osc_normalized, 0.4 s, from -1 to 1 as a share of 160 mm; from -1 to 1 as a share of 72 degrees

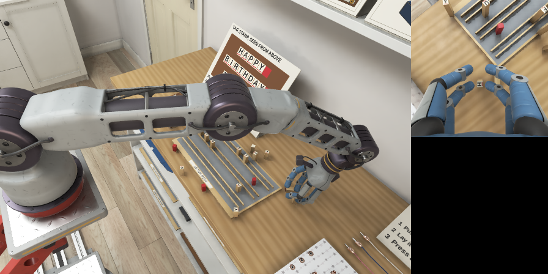R 813 -262 62, -35 27 -90, 62 78 -1, 21, tips 18 -19 146, 18 18 146, -18 18 147, -18 -18 147. Base. Camera 295 -554 834, 38 59 -72, 85 -53 1

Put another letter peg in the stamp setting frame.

[0.000, 0.001, -0.089, 0.001, 0.002, 0.000, 0.81, 0.000, 0.034, 0.001, 0.000, -0.024, 0.002, 0.000, -0.032, 0.000, 0.000, 0.032, 0.000, 0.000, 0.000, 0.000]
